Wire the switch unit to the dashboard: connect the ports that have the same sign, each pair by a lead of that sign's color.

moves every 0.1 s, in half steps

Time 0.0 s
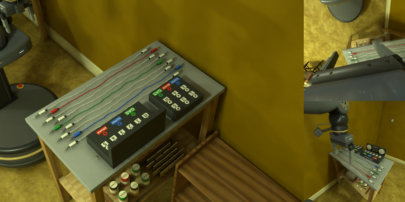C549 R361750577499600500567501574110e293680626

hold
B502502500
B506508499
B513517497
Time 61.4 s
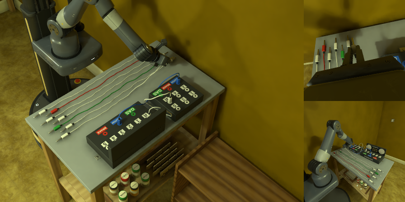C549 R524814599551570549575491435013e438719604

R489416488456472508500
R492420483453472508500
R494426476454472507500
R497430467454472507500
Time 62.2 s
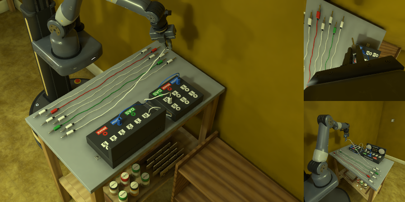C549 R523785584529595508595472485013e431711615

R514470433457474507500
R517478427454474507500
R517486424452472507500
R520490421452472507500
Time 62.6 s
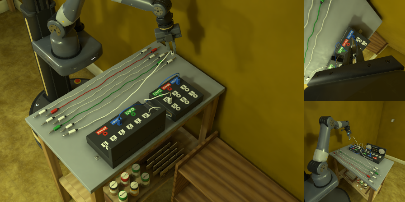C549 R527780571525596485597477510013e436713614

R521492423454472507500
R520494424454472507500
R517496424456474505500
R515506431463478504500
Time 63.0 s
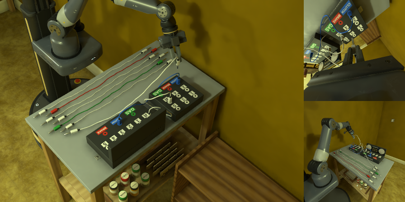C549 R532779552526586456592492539013e440717612

R515524443473484503500
R509546459483490502500
R504562475492494500500
R499576490496498498500
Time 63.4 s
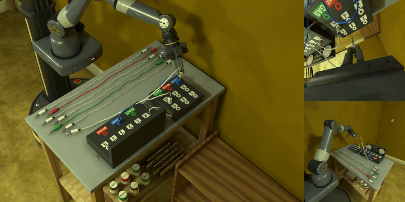C549 R535788543529579446588500547013e443720609

R499586499
R499574501
R496558501
R496538501
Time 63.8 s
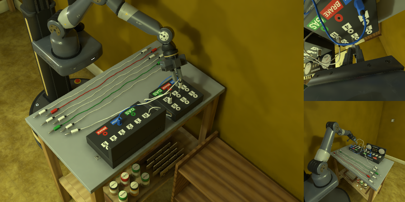C549 R535803542529579446588500547013e447724607

R497524500
R497510500
hold
hold
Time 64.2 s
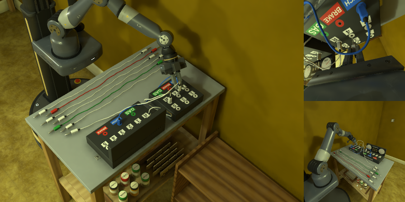C549 R535808542529579446588500547013e448725607

hold
R499498501
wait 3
R497502500
R497508500
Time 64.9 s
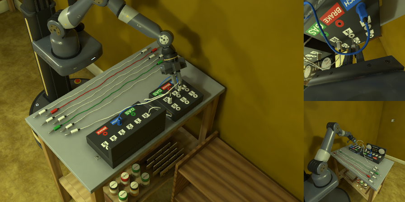C549 R535808542529579446588500547013e448725607

R497510500
R497510500
R497512500
R497514500
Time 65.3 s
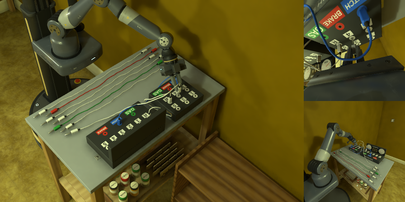C549 R535811542529579446588500547013e449726606

hold
hold
hold
R499508501
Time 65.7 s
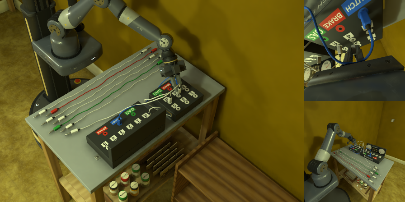C549 R535813542529579446588500547013e449727606

R499518501
R497522500
R499526499
R499528499
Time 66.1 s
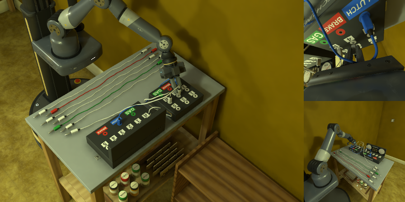C549 R535815542530578445588500547013e450728606

R499536499
R499542499
R499538499
R497534500
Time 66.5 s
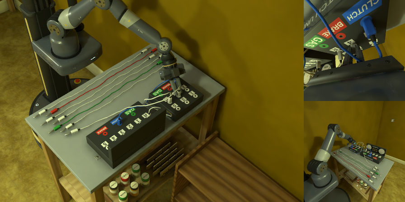C549 R535818542530578445588500547013e451729606

R497532500
R497518500
R497504500
R497498500
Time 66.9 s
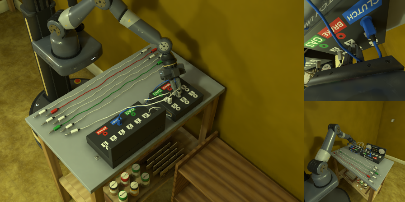C549 R535818542530578445588500547013e451729606

R497496500
R497494500
hold
hold
R497498500500500500500
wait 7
R497498500500500500510
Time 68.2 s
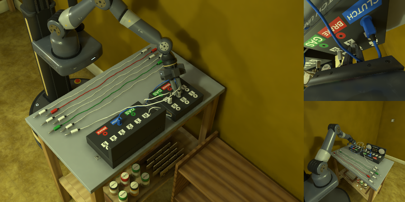C549 R535818542529579445588500548013e451729606

hold
hold
hold
R496492504
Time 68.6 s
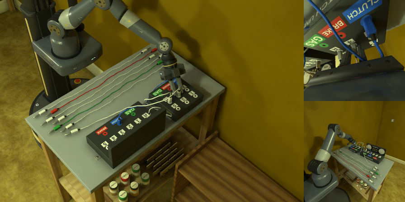C549 R535818542529579446588500548023e451729606

R487472518
R478450532501500501504
R465438535
R454438529501496504500
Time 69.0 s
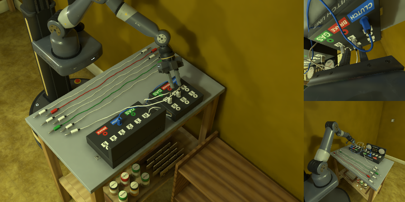C549 R530809548529579446588501548027e445722610

R443446518504492510500
R433456505506488519500
R427472489508480526500
R423482476509476533500
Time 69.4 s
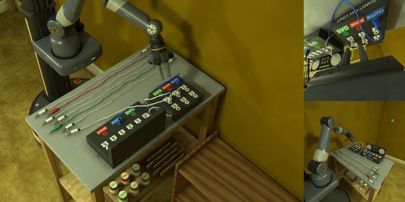C549 R517800549523584452582510556027e435714612

R415490464510472537500
R410496458511468541500
R408500454511466544500
R407502453510466546500
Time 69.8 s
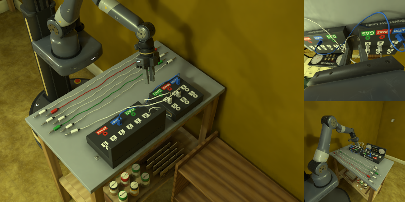C549 R498799540506592462561526575027e429712607

R407502453511466544500
R405500454511466544500
R405500454511466544500
R405500454510466546500
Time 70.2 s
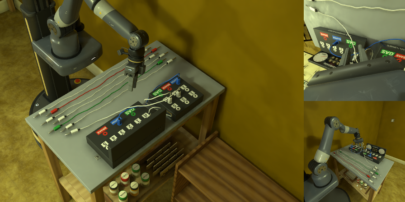C549 R481799532487594469535534588027e428714601

R405500454511466547500
R408498454510466546500
R407500453511468544500
R405500454511466544500
